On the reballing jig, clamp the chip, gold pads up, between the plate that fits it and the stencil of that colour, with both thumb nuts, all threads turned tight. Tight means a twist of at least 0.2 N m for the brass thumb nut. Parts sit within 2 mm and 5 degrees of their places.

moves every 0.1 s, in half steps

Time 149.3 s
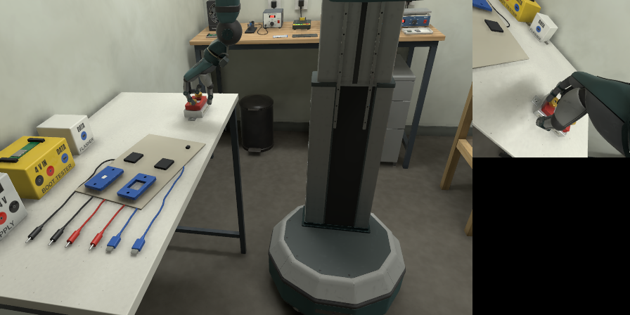C532 R463608505500600500401500511025t515515625i519566624m506544574e504468505

Ri488531499
Ri487533498
Ri487535497
R486500532i485537496
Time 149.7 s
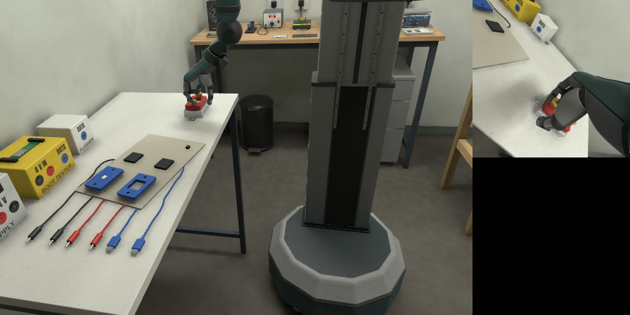C532 R464608504500600500401500511026t515515625i518568624m506544574e504468505

Ri484538495
R484500534i483539494
Ri483540493
Ri483541492
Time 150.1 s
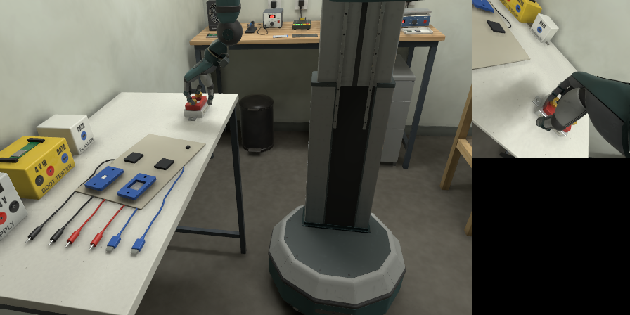C532 R464608504500600500401500510027t515515625i516570625m506544574e504468504

Ri483542492
hold
R481500537i483541491
R476500540500508502500
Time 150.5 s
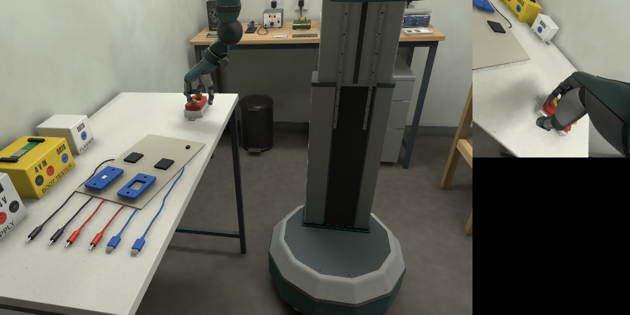C532 R464608504501600500401501510028t515515625i516571625m506544574e504468504

R472502542
R470500541
R471500539
R467500539500506502500
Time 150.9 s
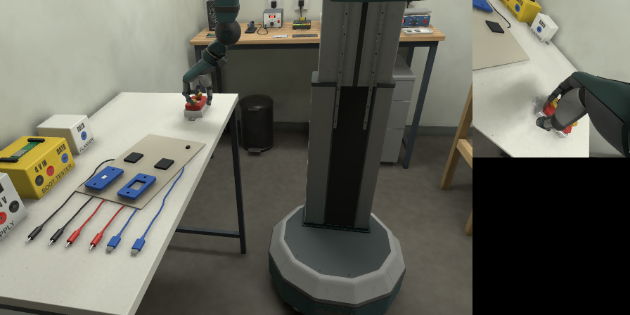C532 R463608504501600500401501511026t515515625i515568624m506544574e504469504

R467500535i484543492
R468500529500504502500
R481500517500502500500i492521495
R498492489500496500500i502479505
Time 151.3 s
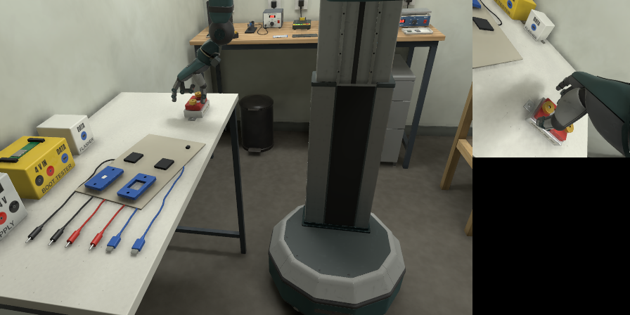C532 R458608507500600499401500512047t515514625i510609620m506544574e504469506

R503482474i504470506
R501472484500496500500i504475504
R501464496i503488501
R512462500500500500500
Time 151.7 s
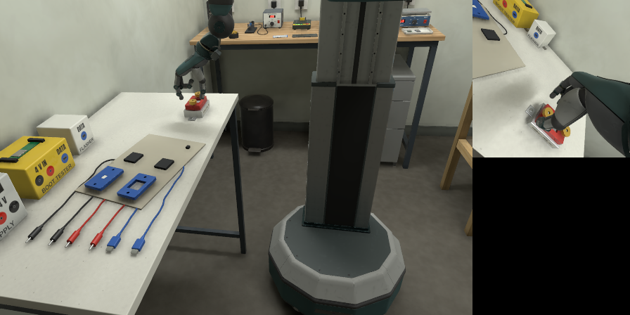C532 R458602504500600500400500509032t515514625i514580625m506544574e505464503

R529462499
R547456498
R559450498
R565450498
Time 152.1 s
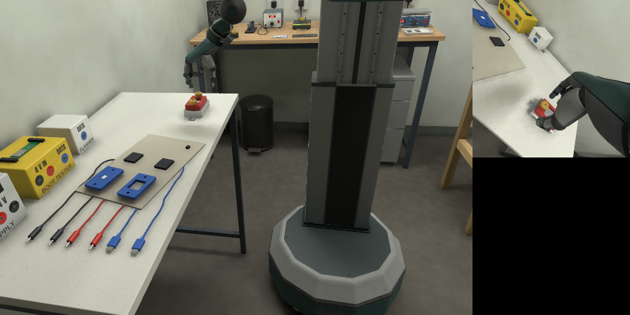C532 R469592503500600500400500510032t515515625i515580626m506544574e509454503

R562454497500502500500
R549464497
R531476497
R514488499
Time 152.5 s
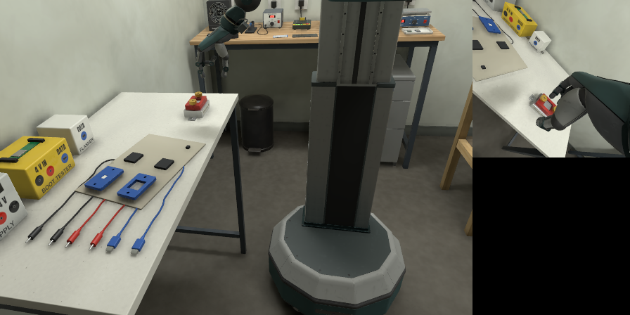C532 R478585502499600500401499510032t515515625i515580626m506544574e514445503

hold
hold
hold
hold
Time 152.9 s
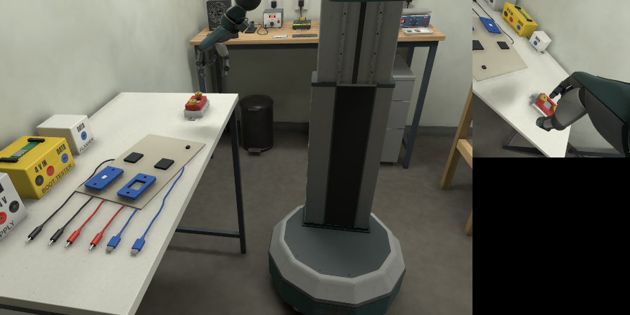C532 R478585502500600500401500510032t515515625i515580626m506544574e515445503

hold
hold
hold
hold
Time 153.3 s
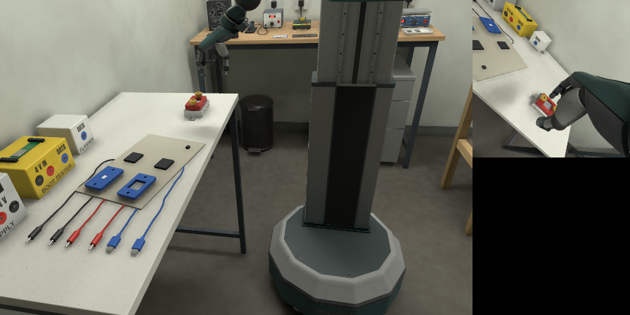C532 R478585502500600500401500510032t515515625i515580626m506544574e514445503

done
